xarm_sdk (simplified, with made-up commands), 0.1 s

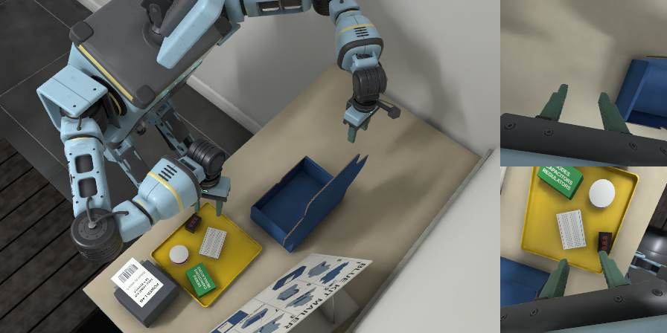R 402 -190 109, 11 -16 -98, -91 -42 -3, 49. L 601 251 151, 9 0 -100, -10 -99 -1, 50. Base. Camera 822 -627 1330, -29 43 -86, 80 60 3
right.set_servo_cartesian([402.3, -189.9, 109.2, -178.3, -11.2, -65.6])
right.set_gripper_position(378)
left.set_servo_cartesian([601.2, 251.4, 151.0, -179.6, -5.0, -5.9])
left.set_gripper_position(390)
base.move(0.0, 0.0, 0.0)

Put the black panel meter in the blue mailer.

right.set_servo_cartesian([364.2, -209.9, 104.0, -179.7, -9.7, -79.8])
left.set_servo_cartesian([601.2, 251.3, 150.7, -179.5, -5.0, -5.9])
base.move(-0.1, 0.0, 0.0)
